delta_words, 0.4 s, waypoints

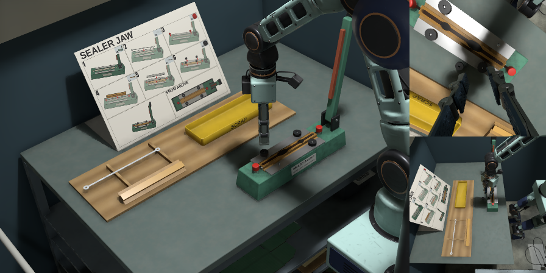R 74 1020 1314, -1 100 1, -4 1 -100, 36. Base. Camera 1151, -5 61 79, 100 8 0

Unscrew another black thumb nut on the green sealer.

R down 11 near 10 cw 25 B500500500
